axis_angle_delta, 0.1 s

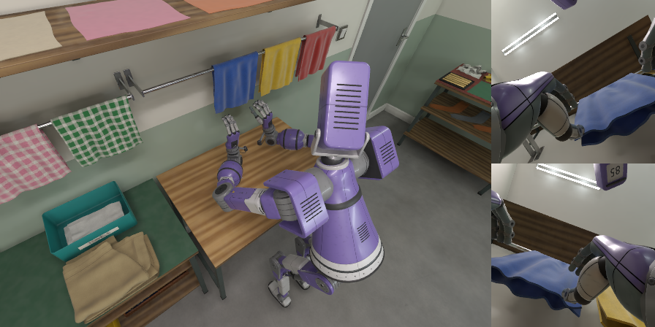R 608 -73 331, 75 35 56, -60 -1 80, 34, tips 15 22 124, 21 71 126, 4 72 125, -12 72 122. L 600 89 331, 80 -5 60, 60 -4 -80, 34, tips 15 -22 124, 21 -72 125, 4 -71 125, -13 -72 122. Base. Camera -181 557 1052, 53 -39 -75, -58 -81 2

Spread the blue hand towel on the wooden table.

right position: 1.8 0.9 0.3; rotation: -0.62 -0.11 0.77 1.5; gripper: 3.4; thumb: 0.0 0.0 0.0; index: 0.0 0.0 0.0; middle: 0.0 0.0 0.0; ring: 0.0 0.0 0.0
left position: 1.7 0.0 0.4; rotation: -0.02 0.26 0.97 0.5; gripper: 3.4; thumb: 0.0 0.0 0.0; middle: 0.0 0.0 0.0
base: 0.0 0.0 0.0
